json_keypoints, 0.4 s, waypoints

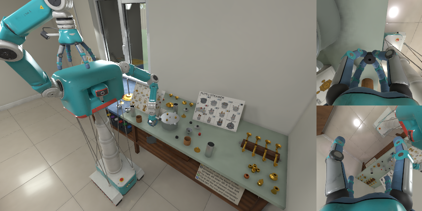R 365 -209 786, 0 0 -100, 0 100 0, 126, tips 0 -73 123, 72 0 123, 0 72 123, -72 0 123. L 318 313 64, 1 0 -100, 70 -72 0, 19, tips 0 17 122, 16 0 123, 0 -15 123, -17 0 123. Base. Camera 1002 -485 970, -51 66 -55, 79 61 0
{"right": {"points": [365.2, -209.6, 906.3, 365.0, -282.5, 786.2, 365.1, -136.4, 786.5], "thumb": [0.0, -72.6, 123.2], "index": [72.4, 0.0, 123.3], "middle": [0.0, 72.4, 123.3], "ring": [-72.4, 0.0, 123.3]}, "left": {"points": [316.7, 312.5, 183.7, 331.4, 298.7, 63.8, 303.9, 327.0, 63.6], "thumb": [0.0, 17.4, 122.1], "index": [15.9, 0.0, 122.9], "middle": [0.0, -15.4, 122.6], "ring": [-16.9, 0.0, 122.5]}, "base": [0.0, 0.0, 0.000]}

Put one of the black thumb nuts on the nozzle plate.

{"right": {"points": [365.3, -209.2, 906.2, 365.2, -282.1, 786.1, 365.2, -136.0, 786.3], "thumb": [0.0, -72.5, 123.2], "index": [72.3, 0.0, 123.3], "middle": [0.0, 72.3, 123.3], "ring": [-72.3, 0.0, 123.3]}, "left": {"points": [318.1, 314.5, 223.4, 330.6, 314.5, 103.4, 306.3, 315.9, 103.4], "thumb": [0.0, 3.6, 114.9], "index": [-7.0, 0.0, 109.5], "middle": [0.0, 7.1, 109.6], "ring": [5.0, 0.0, 110.2]}, "base": [-0.8, 0.0, 0.000]}
